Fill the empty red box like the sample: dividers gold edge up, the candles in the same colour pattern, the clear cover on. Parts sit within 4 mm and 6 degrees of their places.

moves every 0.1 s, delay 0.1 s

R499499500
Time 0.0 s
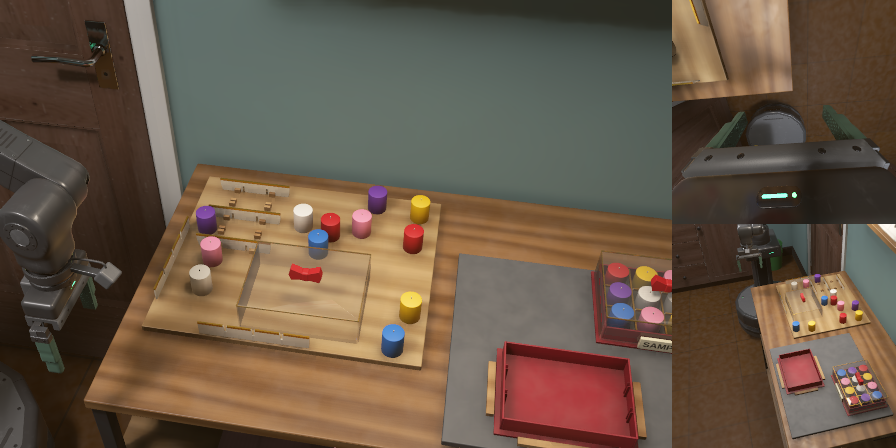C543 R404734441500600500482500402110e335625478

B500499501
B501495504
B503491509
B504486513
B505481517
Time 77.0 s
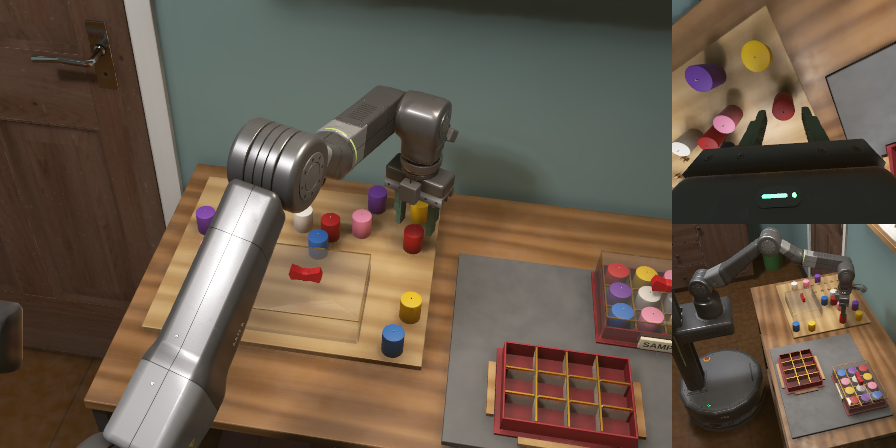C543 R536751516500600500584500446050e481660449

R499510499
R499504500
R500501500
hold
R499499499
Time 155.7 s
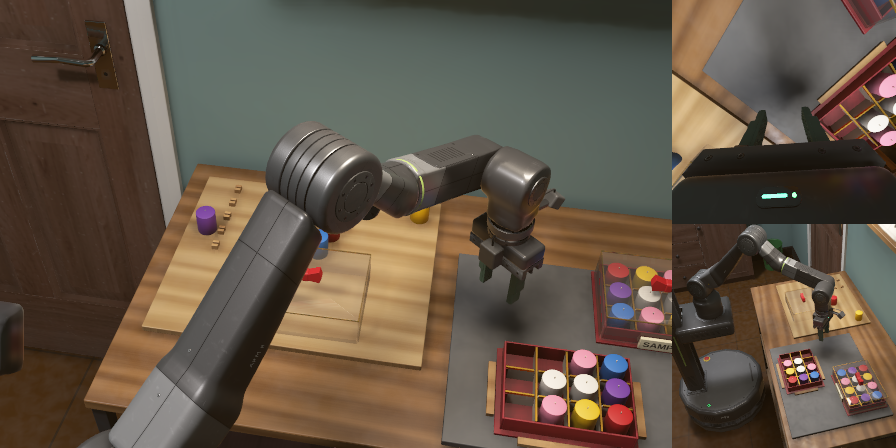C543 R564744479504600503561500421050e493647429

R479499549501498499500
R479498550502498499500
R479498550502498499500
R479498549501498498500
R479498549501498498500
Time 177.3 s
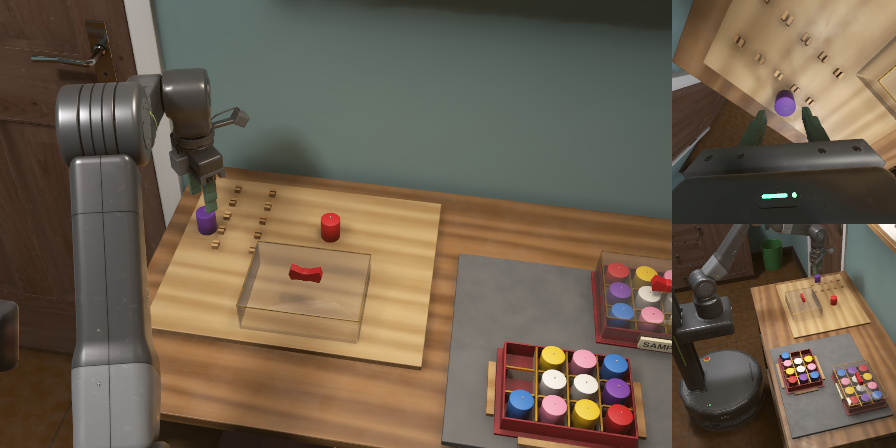C543 R440747529500600500557500418051e430645448

R501501499
hold
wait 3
R501499499
R501499498
R501499498
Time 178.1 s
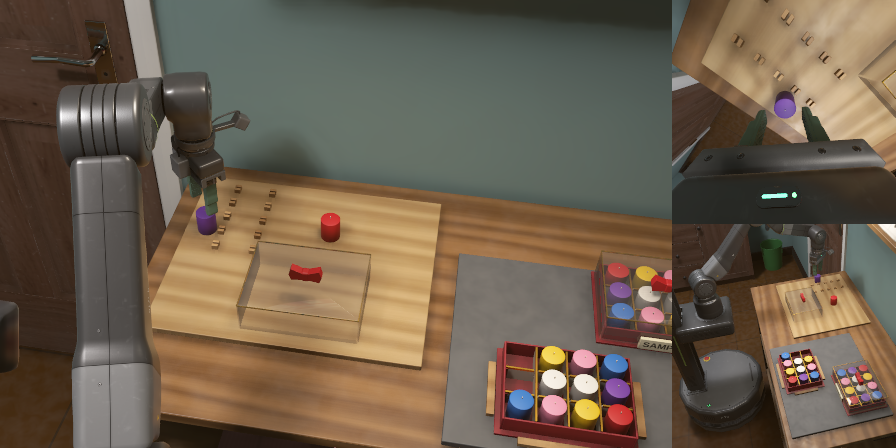C543 R440748529500600500557500418051e430645448

hold
hold
R501504499
R501509498
R501513498
R500514498
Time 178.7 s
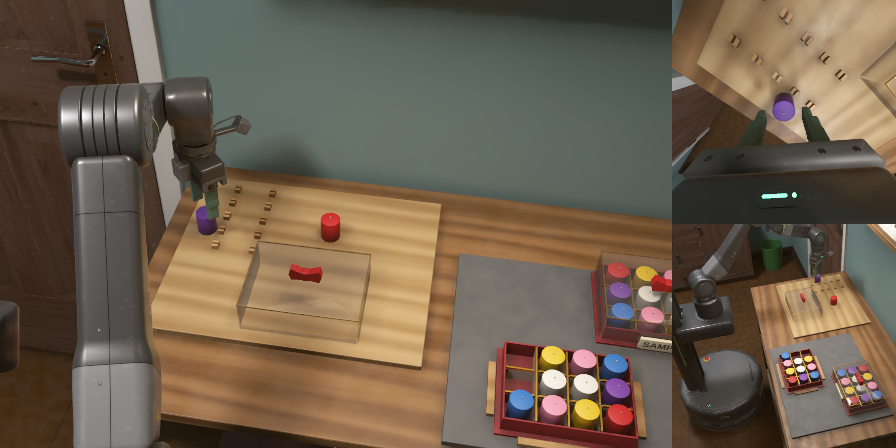C543 R440752529500600500557500418051e430646449

R500512499
R500508499
R500504499
hold
hold
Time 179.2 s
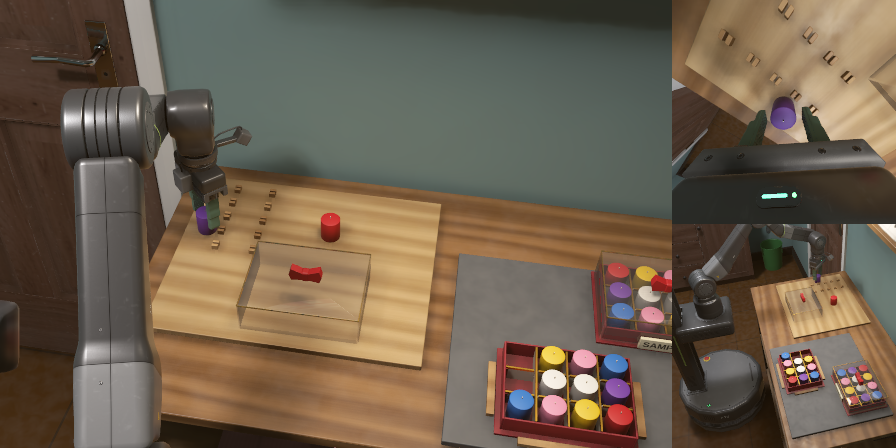C543 R440755529500600500557500418051e430648451

R501499499500500500474
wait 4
R500499499
hold
hold
R500492499
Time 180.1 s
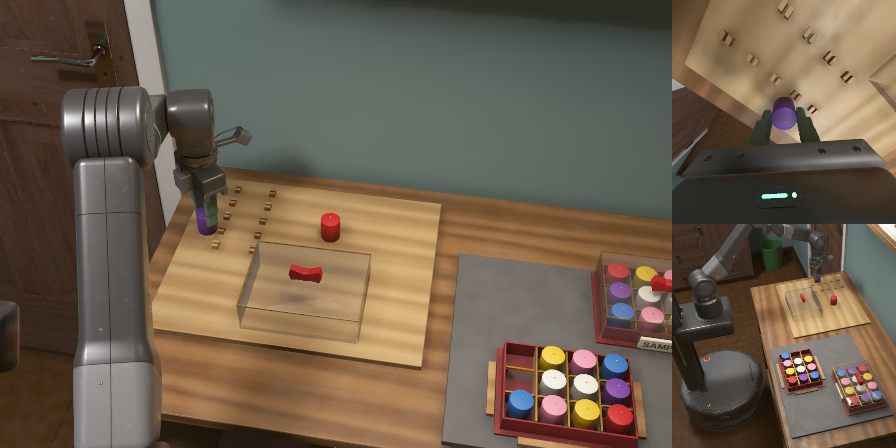C543 R440755529500600500557500418035e430648451

R500483499
R500470499
R502460498
R508458494
R516462488
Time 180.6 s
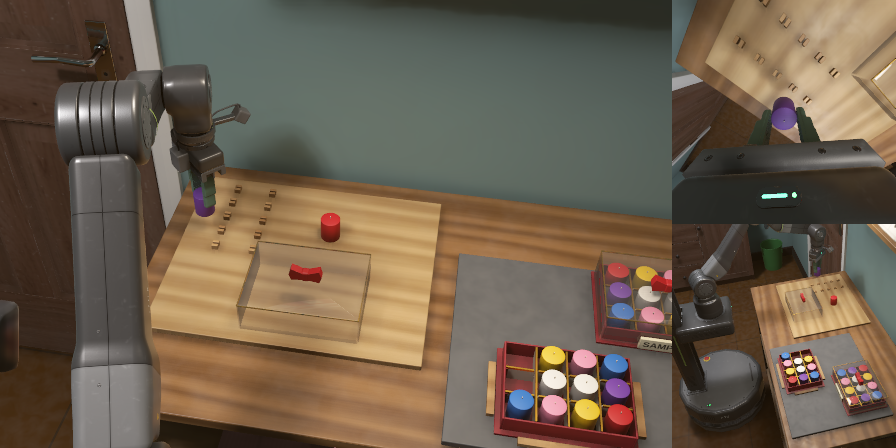C543 R441739528500600500557500418035e431641444

R528473480
R537484473
R542492469
R544496468
R544499468
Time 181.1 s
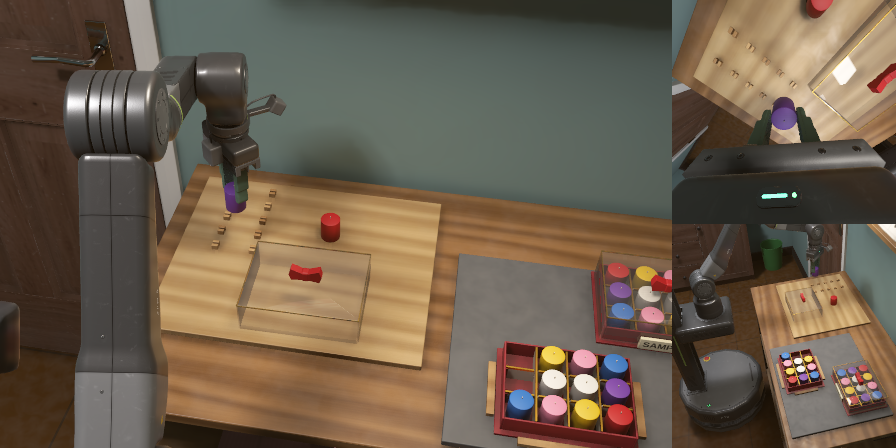C543 R461731514500600500557500418035e441630433

R543499468
R543499468
R543499469
R543499469
R543499469
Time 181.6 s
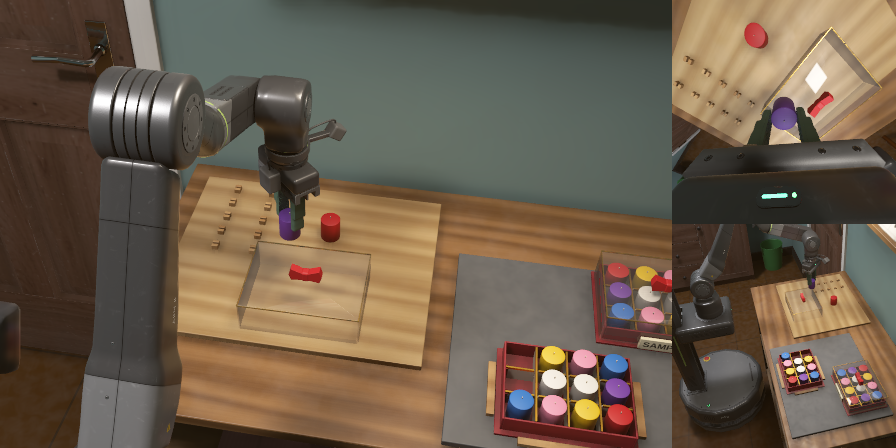C543 R486731497499600500557501418035e451625424

R543499468
R543499468
R543499469
R543499469
R542499468
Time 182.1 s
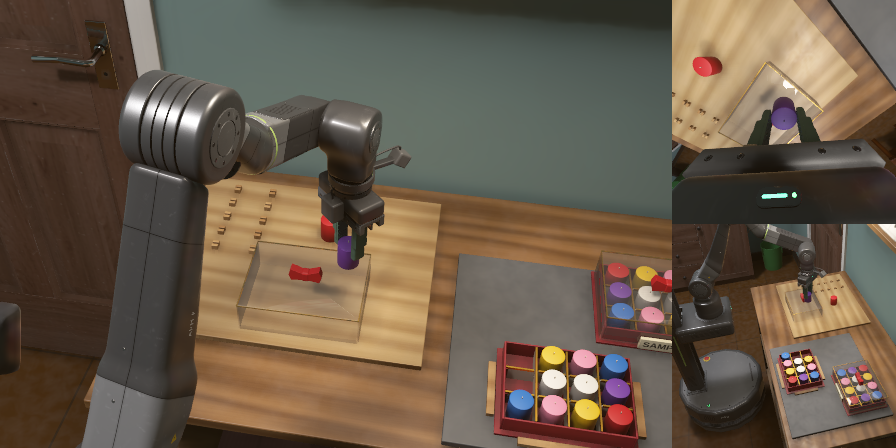C543 R512731478499600500557501418035e462623417

R542499468
R543498469
R543498469
R542499469
R542499469
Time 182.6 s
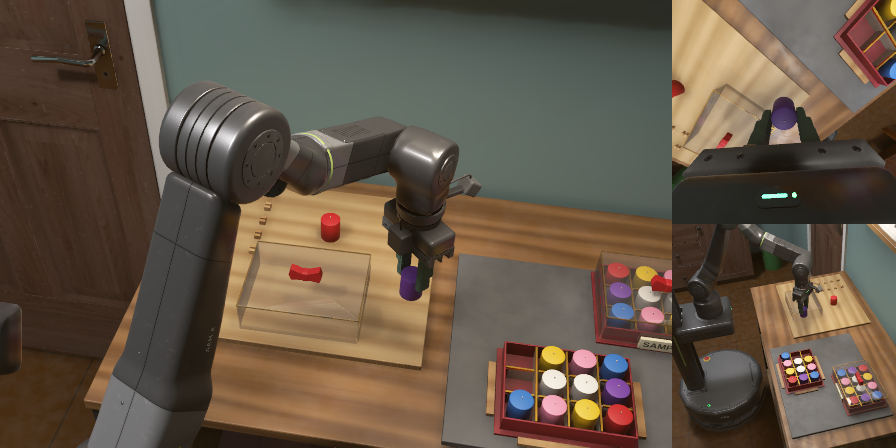C543 R536730461499600500557501418035e473624411

R542499469
R542499468
R542499468
R542501469
R540508471
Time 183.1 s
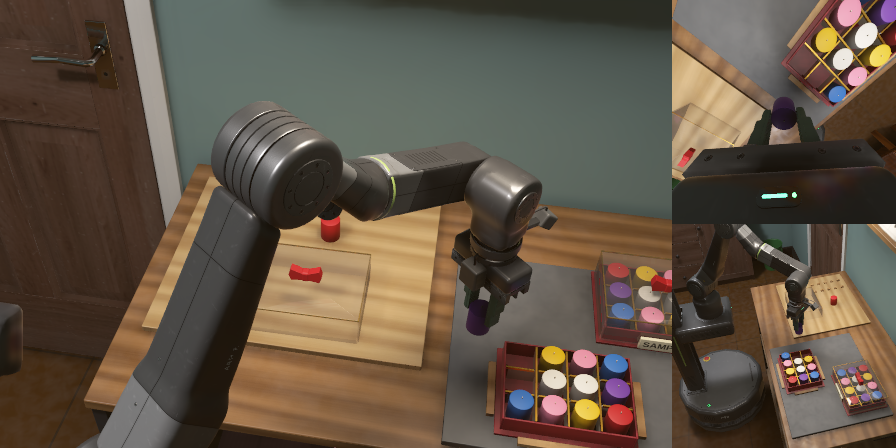C543 R558731445499600500557501418035e486628407

R535516473
R524522481
R514524489
R505520495
R501513498
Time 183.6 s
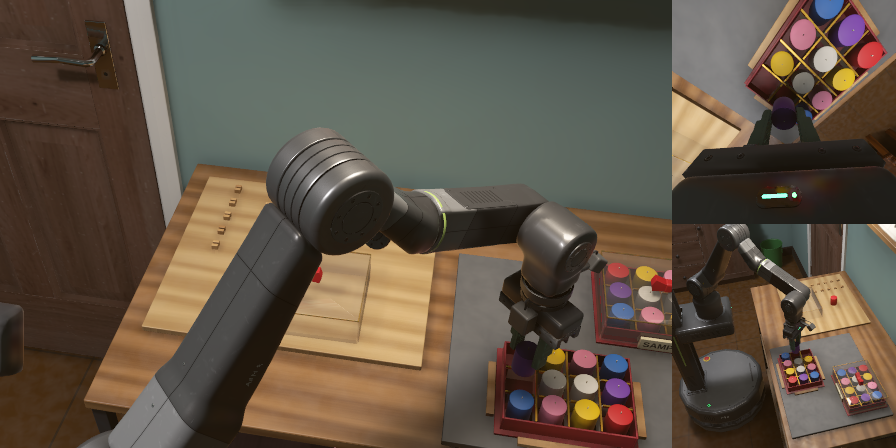C543 R571743436500600500557500418035e497635407

R499505499
hold
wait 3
R498499500
hold
hold
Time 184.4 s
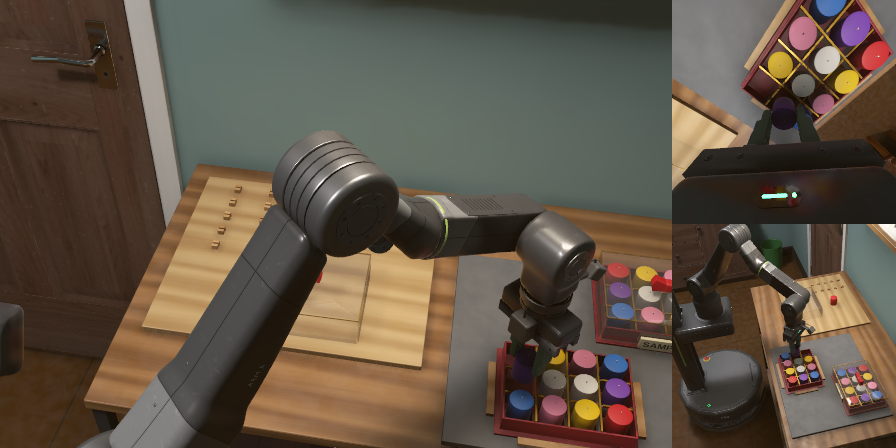C543 R570744436500600500557500418035e498635407

hold
R499505499
R499512499
R499518499
R499520499
R498515499
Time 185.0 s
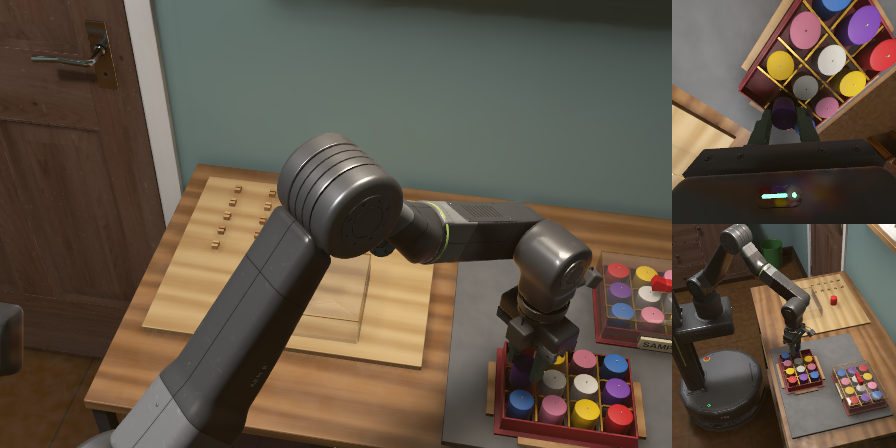C543 R570751436500600500557500418035e500638409

R498509500500500499510
R499503500500500499509
hold
hold
R499499499
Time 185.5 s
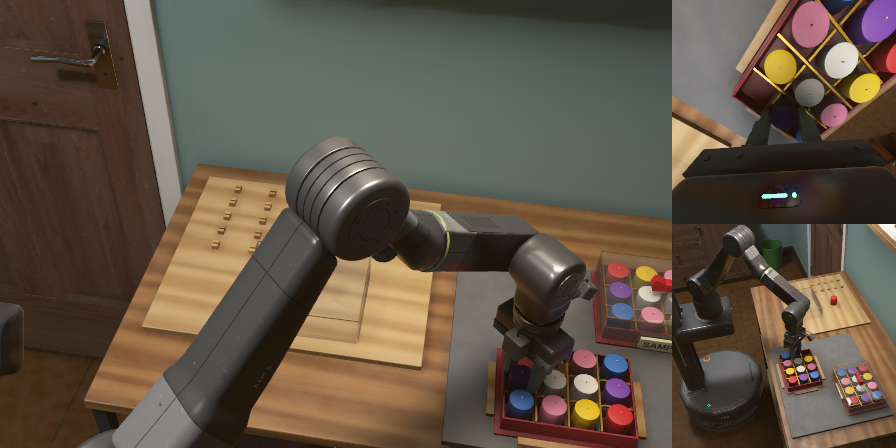C543 R570754436500600500557500418044e501639409

hold
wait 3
R499493500
R498486501
R494481506
R488481513
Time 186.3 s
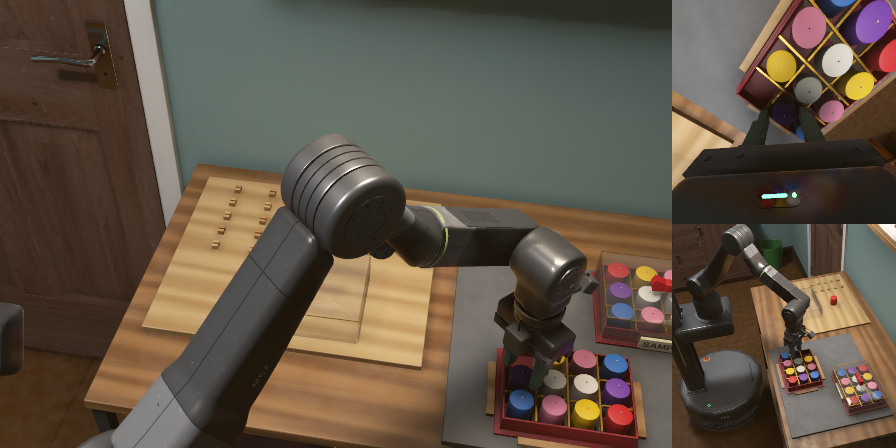C543 R569749437500600500557500418044e499637409

R479485524
R471491533500500501507
R467496538
R466498538
R466498538
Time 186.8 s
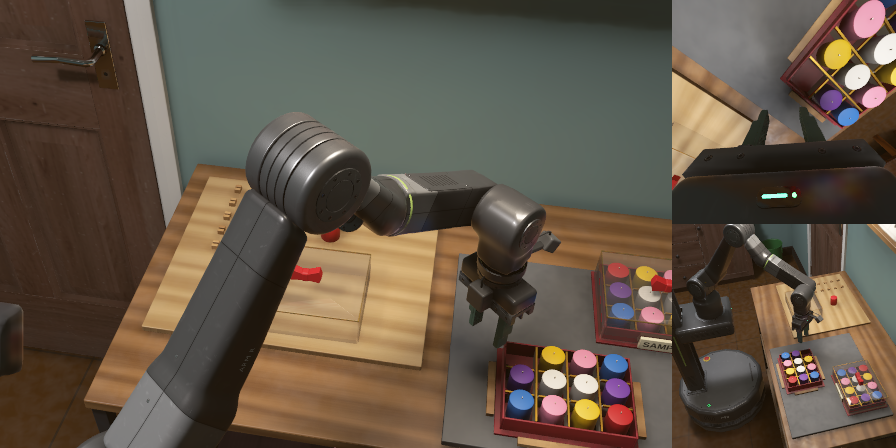C543 R554745455500600500557500418051e489634416

R466498539
R467499539
R467499539
R467499539
R466498539
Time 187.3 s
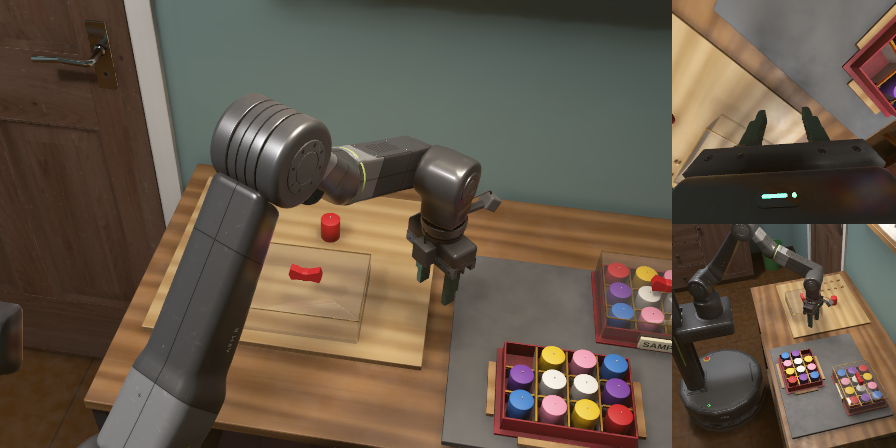C543 R536745478500600500557500418051e479635426

R466498538
R466498538
R467499539
R467499539
R467498538
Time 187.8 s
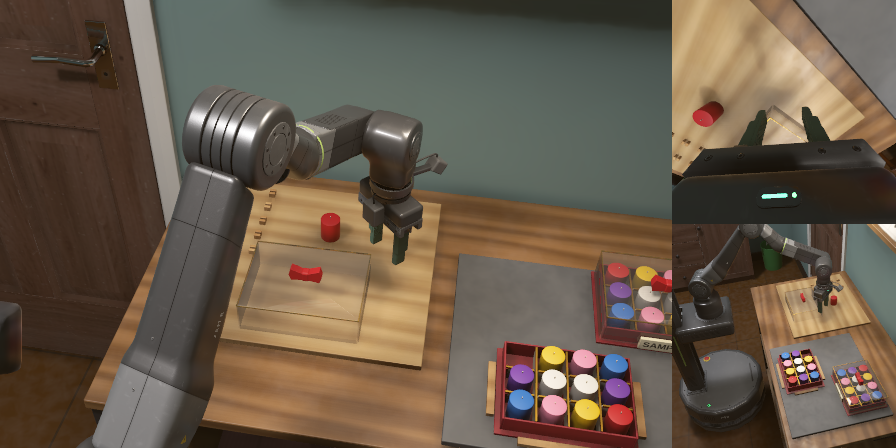C543 R518744500500600500557500418051e470639436

R467499538
R468499538
R469501536
R474502530
R480504523
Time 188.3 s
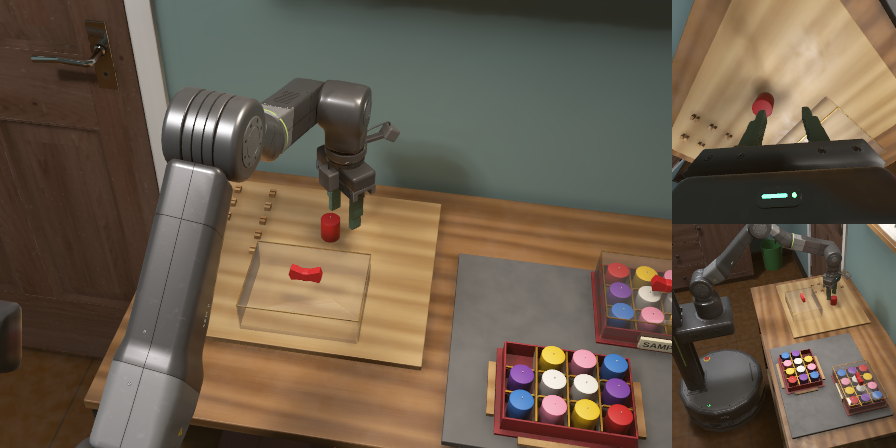C543 R500745521500600499557500418051e462646446

R487506514
R493506507
hold
R500500500
R500499499
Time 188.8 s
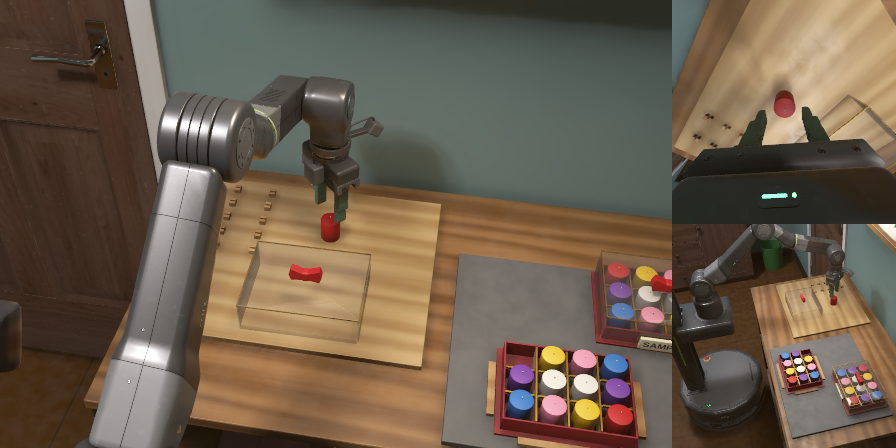C543 R498747524500600500557500418051e460649449

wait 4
R500499499
hold
hold
R500504499
R500510499
R500514499
R499515499
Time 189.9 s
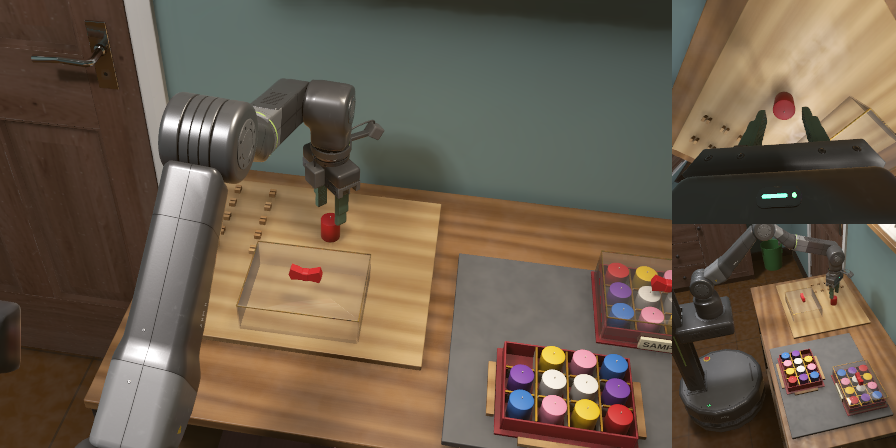C543 R498750524500600500557500418051e460651450

R499512499
R499508499
R500503499
R500500499
R500499499500500499474
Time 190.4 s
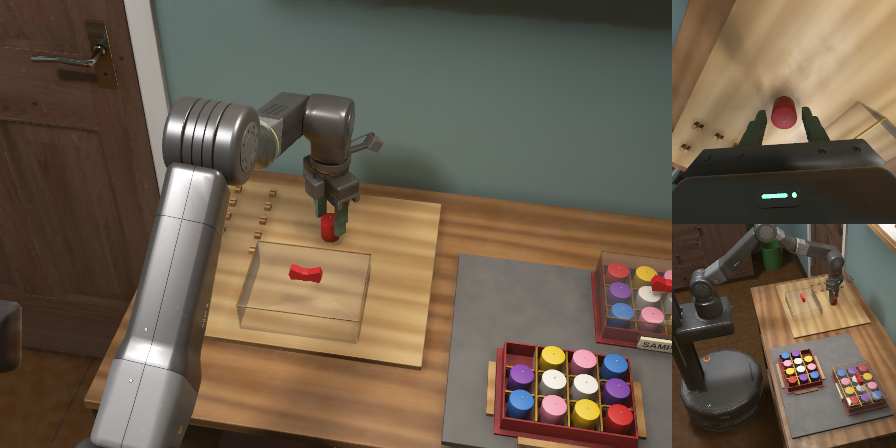C543 R498755524500600500557500418051e461653451

hold
hold
hold
hold
hold
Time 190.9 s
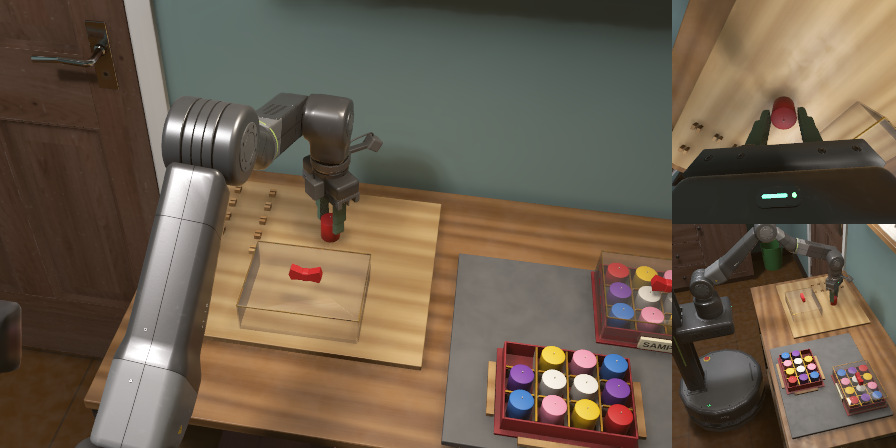C543 R498755524500600500557499418035e460653451

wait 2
R500493499
R500484499
R500472499
R502465496
R510466488
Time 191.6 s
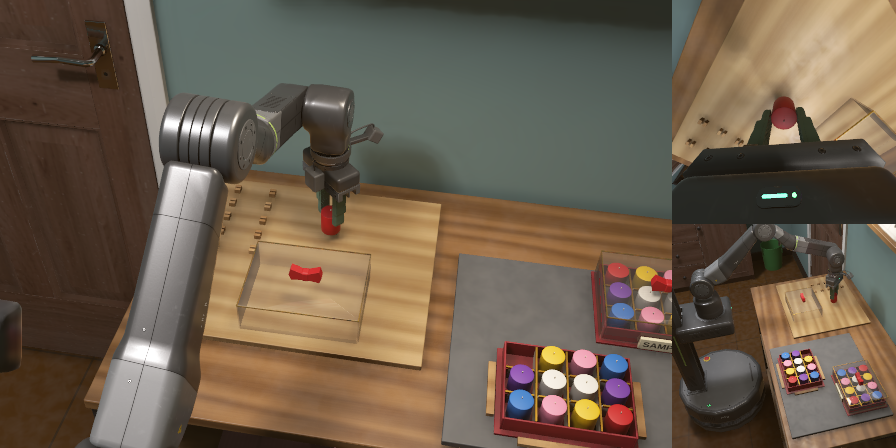C543 R498747524501600500557500418035e460648448

R520472478
R528483470
R533492465
R535498463
R536500462
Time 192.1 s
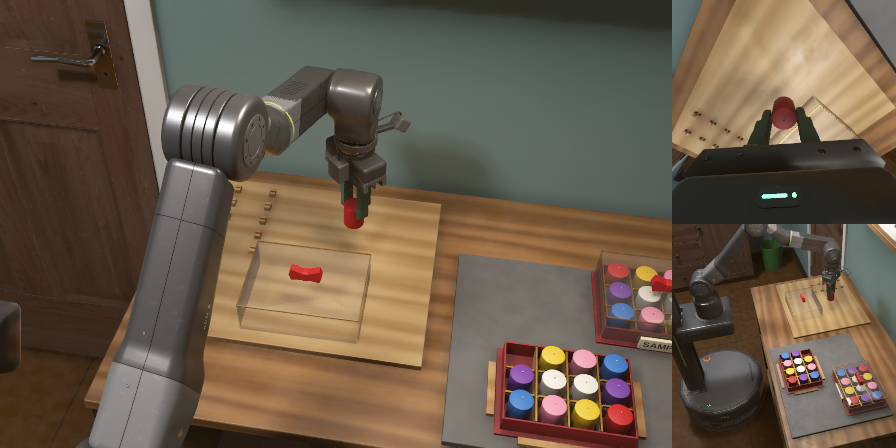C543 R512737510500600500557500418035e467639437

R536501462
R535501462
R535501463
R535501463
R535502462
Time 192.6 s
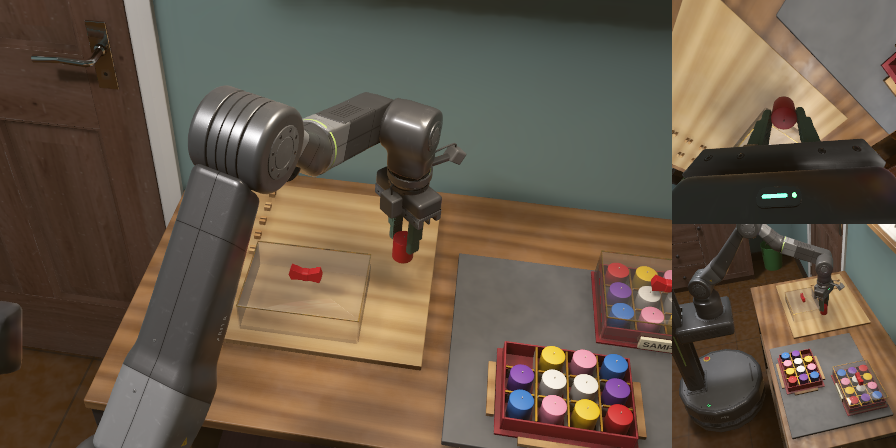C543 R534738487500600500557500418035e477636428

R535501462
R534501463
R534501463
R535501463
R535501463
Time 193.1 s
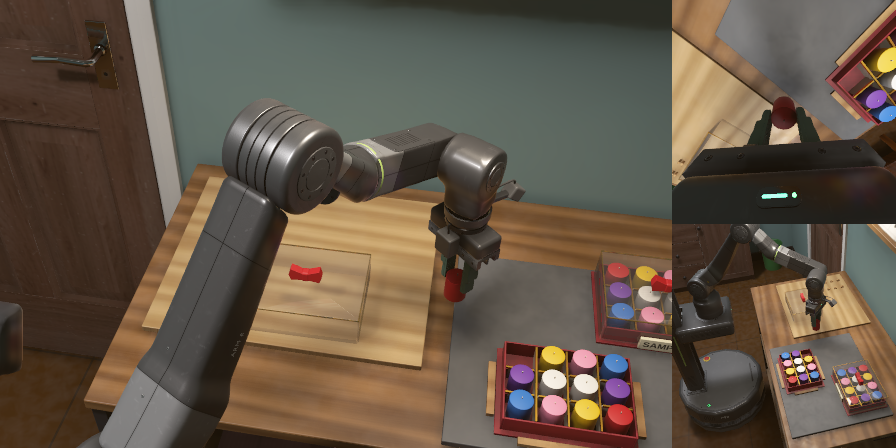C543 R554739466500600500557500418035e487636420

R534502464
R532503465
R527504471
R521505477
R512507486
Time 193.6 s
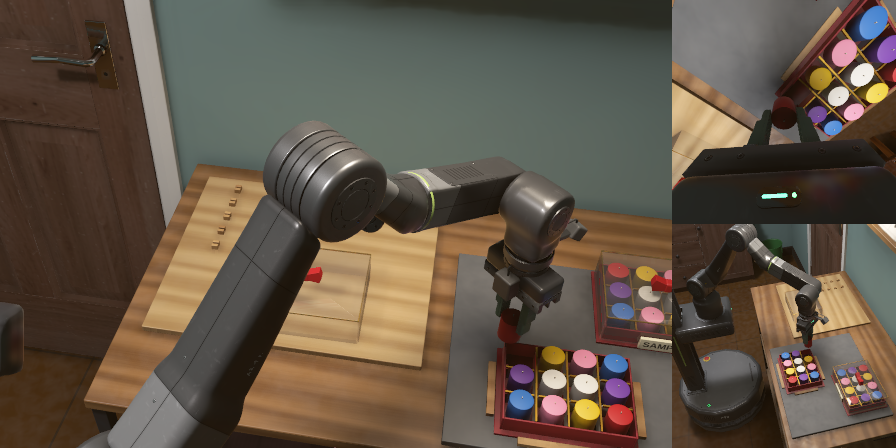C543 R570741450500600500557500418035e497639413

R505506493
R501503497
hold
hold
hold
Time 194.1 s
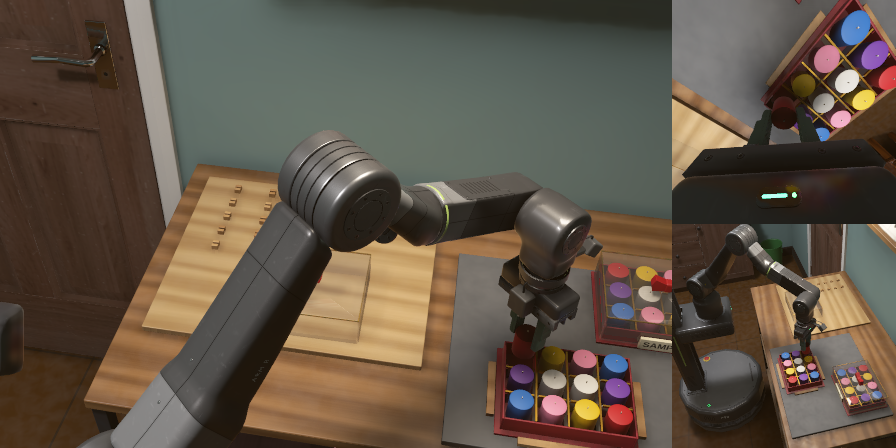C543 R573744448500600500557500418035e499640413

R499505499
R499512499
R499518499
R499520499
R499516499
R499509500501500500510
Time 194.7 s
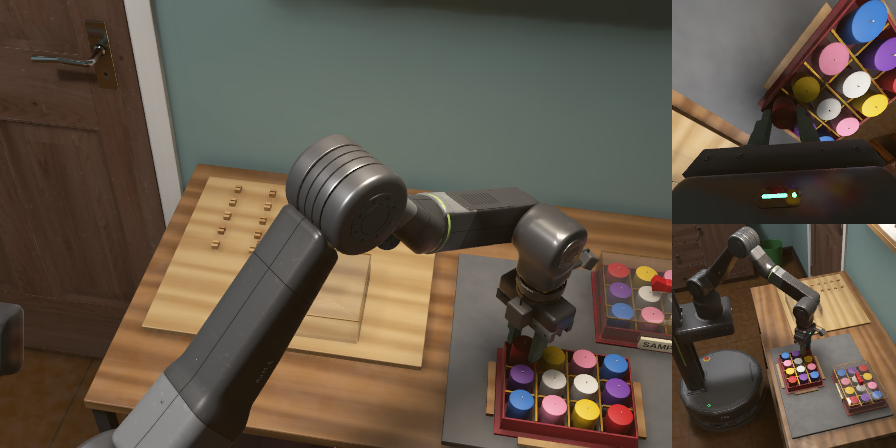C543 R573753447500600500557500418035e502643415

R498503500501500500509
R499500499500500500500
hold
hold
hold
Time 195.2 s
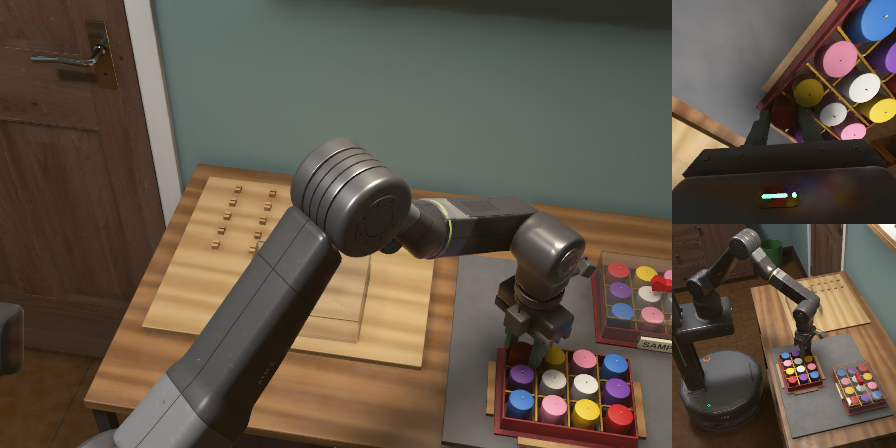C543 R572754447500600500557500418044e502644415

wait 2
R499492500
R498484500
R493474501500502500500
R486467504500504500500
R473470511500507500500
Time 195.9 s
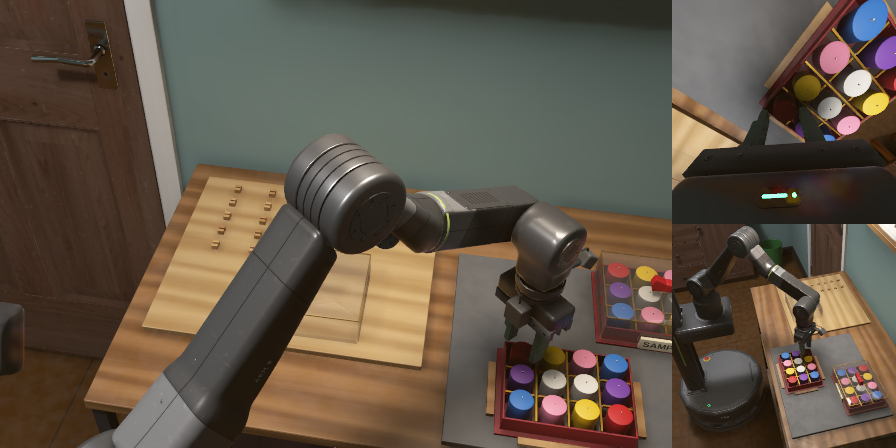C543 R570744448500600500554500416044e497638413

R460479517500510500491
R453488519500512500500
R451493519500512500500
R451496520500512500500
R451497520500513500500
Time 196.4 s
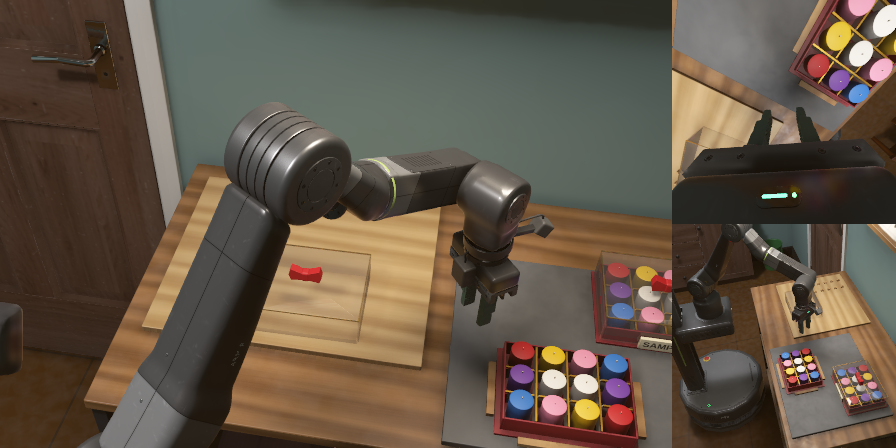C543 R548738458501600500537500407035e481629414

R450498520500513501500
R451497520501512501500
R451497520501512500500
R450497520500513500500
R450497520500513500500
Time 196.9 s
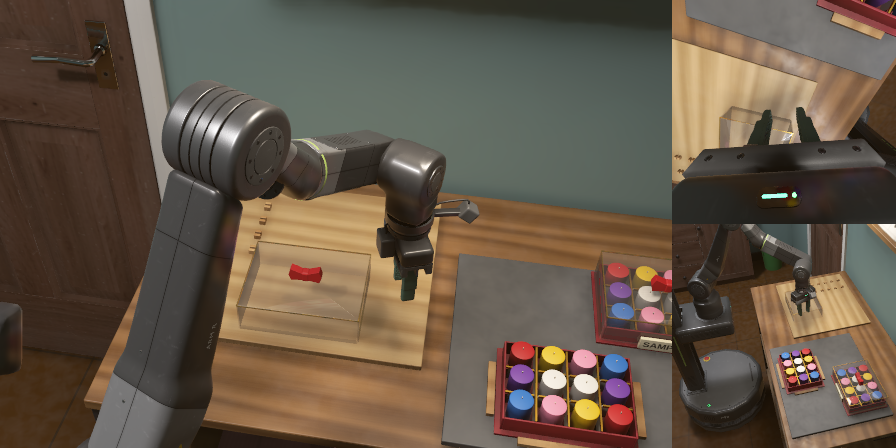C543 R521737470501600500513500401035e466624416

R451497520500512500500
R452498519501512501500
R454499518501512501500
R461501516500510500500
R469504513500508500500
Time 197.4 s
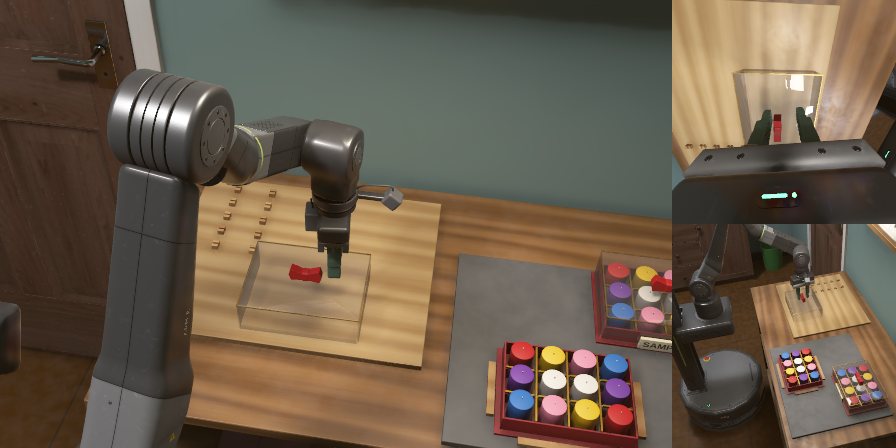C543 R495736481501600500490500400035e454622418

R480506507500505501500
R490506503500503501500
R496503501
hold
hold
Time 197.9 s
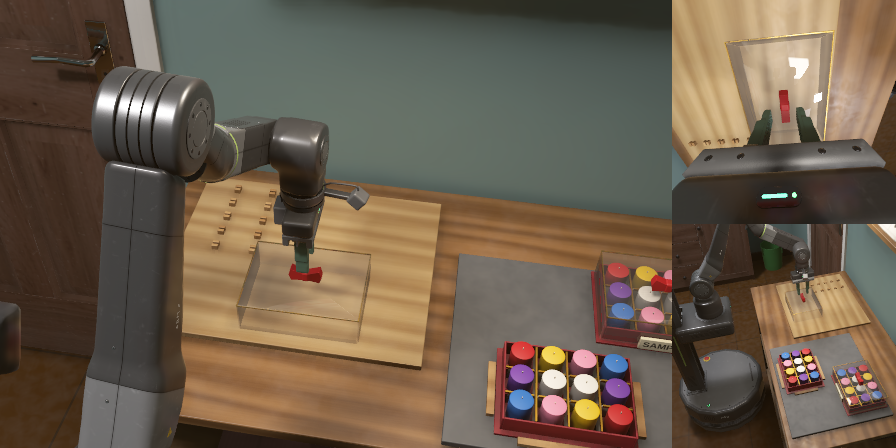C543 R487739484500600500483500401035e452623420

hold
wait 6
R500505498
R500512497
R500517498
R500518499
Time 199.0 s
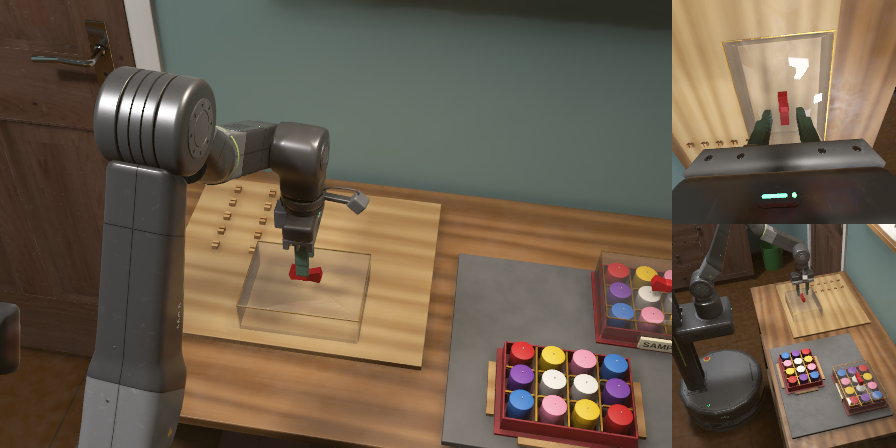C543 R487742484500600500483500401035e453624423

R500515499
R499509499
R499504499
hold
hold
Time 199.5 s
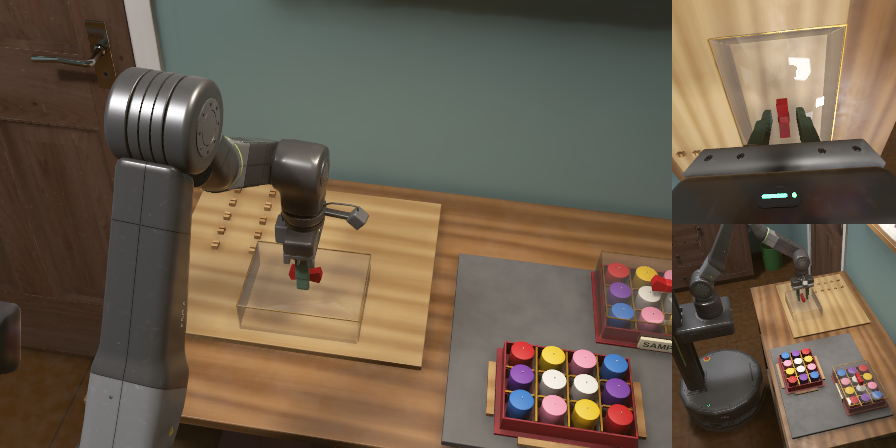C543 R487748483500600500483500401035e454626425

R500499499501500500474
hold
hold
hold
hold
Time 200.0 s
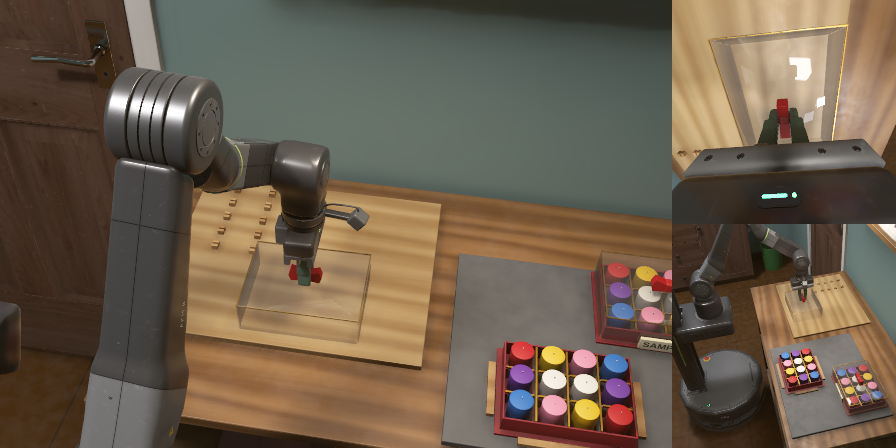C543 R487748483500600500483500401016e454626425

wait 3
R499493500
R500485499
R504474497
R510467494
R522470488
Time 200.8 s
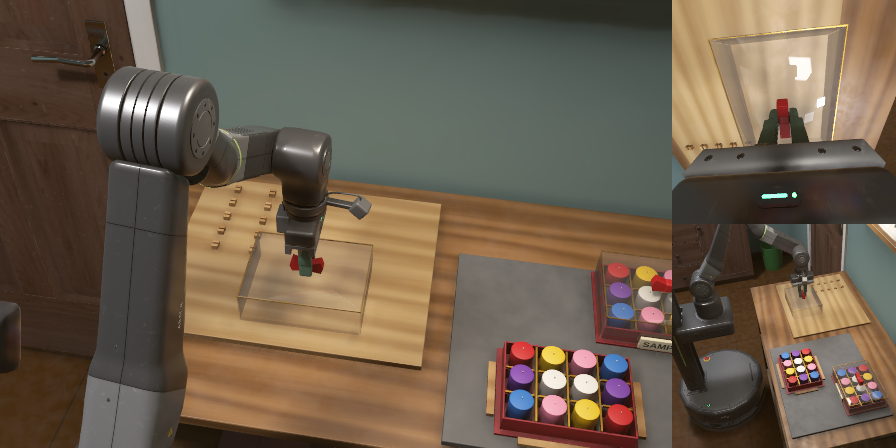C543 R491737482500600501483501401016e453622419

R535477482
R543486478
R545493476
R545497476
R545497476
